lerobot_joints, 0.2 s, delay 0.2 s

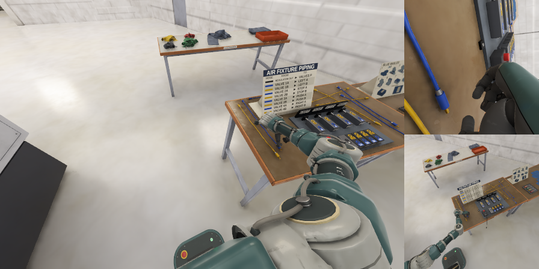R joints 31 63 -49 60 31 -89 70, 357 -653 909, -58 -8 -81, 13 -99 0, 15, tips 18 26 106, 17 69 108, 6 43 74, -10 40 66, -21 39 60. Torso joints 845. Base. Head -23 50. Camera 125 -37 1561, 58 -24 -77, -39 -92 0
{"j1.pos": 31.4, "j2.pos": 63.3, "j3.pos": -49.1, "j4.pos": 59.6, "j5.pos": 30.9, "j6.pos": -89.1, "j7.pos": 70.4, "grip.pos": 16, "thumb_x.pos": 17.5, "thumb_y.pos": 25.9, "thumb_z.pos": 106.1, "index_x.pos": 17.2, "index_y.pos": 68.5, "index_z.pos": 107.9, "middle_x.pos": 6.1, "middle_y.pos": 43.1, "middle_z.pos": 74.2, "ring_x.pos": -9.9, "ring_y.pos": 40.3, "ring_z.pos": 65.9, "little_x.pos": -21.1, "little_y.pos": 39.1, "little_z.pos": 59.6, "t1.pos": 845.3, "forward.pos": 0.0, "left.pos": 0.0, "turn_left.pos": 0.0, "pan.pos": -22.8, "tilt.pos": 50.4}

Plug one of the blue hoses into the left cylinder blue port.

{"j1.pos": 32.4, "j2.pos": 62.0, "j3.pos": -49.8, "j4.pos": 57.6, "j5.pos": 29.7, "j6.pos": -89.4, "j7.pos": 69.6, "grip.pos": 15, "thumb_x.pos": 17.6, "thumb_y.pos": 26.0, "thumb_z.pos": 106.2, "index_x.pos": 17.2, "index_y.pos": 68.4, "index_z.pos": 107.9, "middle_x.pos": 6.1, "middle_y.pos": 43.1, "middle_z.pos": 74.3, "ring_x.pos": -9.9, "ring_y.pos": 40.3, "ring_z.pos": 65.9, "little_x.pos": -20.7, "little_y.pos": 38.6, "little_z.pos": 59.2, "t1.pos": 845.1, "forward.pos": 0.0, "left.pos": -0.1, "turn_left.pos": 0.0, "pan.pos": -22.7, "tilt.pos": 50.3}
